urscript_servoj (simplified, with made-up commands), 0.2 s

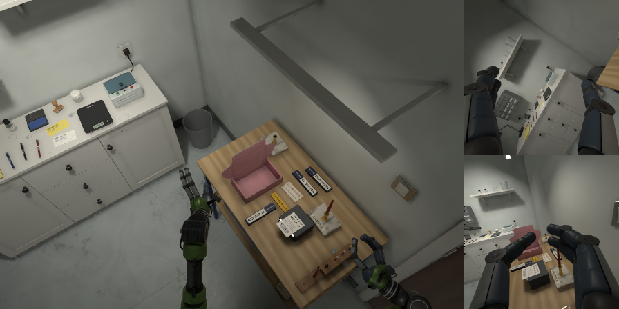R joints 56 -9 120 107 -110 26, 441 -343 380, 95 31 9, 32 -94 -9, 17, tips 0 -18 146, 12 17 146, -12 17 147. L joints -3 5 127 2 -76 30, 656 230 411, 97 26 2, 13 -41 -90, 126, tips 0 75 145, 12 -74 147, -12 -74 147. Torso joints 701. Base. Camera 70 23 1467, 55 6 -83, 3 -100 -5
right: servoj([0.9813, -0.1639, 2.0965, 1.8598, -1.9173, 0.4496])
right: rq_move(220)
right: set_thumb([0.000, -0.018, 0.146])
right: set_index([0.012, 0.017, 0.146])
right: set_middle([-0.012, 0.017, 0.147])
left: servoj([-0.0502, 0.0850, 2.2080, 0.0266, -1.3241, 0.5223])
left: rq_move(0)
left: set_thumb([0.000, 0.075, 0.145])
left: set_index([0.012, -0.074, 0.147])
left: set_middle([-0.012, -0.074, 0.147])
set_torso([0.701])
set_base([0.000, 0.000, 0.0000])

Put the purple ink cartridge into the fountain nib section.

right: servoj([0.9795, -0.1644, 2.0974, 1.8585, -1.9158, 0.4490])
right: set_thumb([0.000, -0.018, 0.145])
left: servoj([-0.0486, 0.0856, 2.2066, 0.0282, -1.3231, 0.5214])
set_base([-0.028, -0.034, 0.0165])
